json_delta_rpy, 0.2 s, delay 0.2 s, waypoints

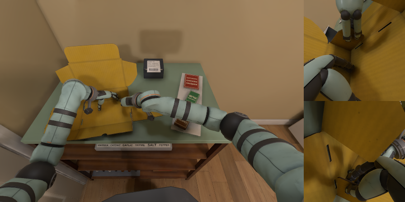R 556 43 40, 75 -2 -66, 3 100 0, 0, tips 12 32 104, 21 42 104, 3 43 104. L 568 148 13, 14 5 -99, -55 83 -3, 81, tips 12 10 103, 18 -89 104, 6 -88 106. Base. Camera 117 -11 537, 65 -9 -76, -12 -99 1

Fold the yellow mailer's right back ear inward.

{"right": {"position": {"x": 21.2, "y": 1.3, "z": 16.4}, "rotation": {"roll": 0.0, "pitch": 1.2, "yaw": -0.1}, "thumb": {"thumb_x": 7.0, "thumb_y": 20.7, "thumb_z": -9.3}, "index": {"index_x": -4.9, "index_y": -11.6, "index_z": -5.0}, "middle": {"middle_x": 0.1, "middle_y": -5.5, "middle_z": -3.0}}, "left": {"position": {"x": 3.0, "y": 2.4, "z": -9.5}, "rotation": {"roll": 0.4, "pitch": 0.9, "yaw": 1.1}, "thumb": {"thumb_x": 5.1, "thumb_y": -4.2, "thumb_z": 1.3}, "index": {"index_x": 0.0, "index_y": 0.8, "index_z": 0.5}, "middle": {"middle_x": -9.6, "middle_y": -6.2, "middle_z": -1.1}}, "base": {"forward": 0.1, "left": -0.8, "turn_left": 0.0}}
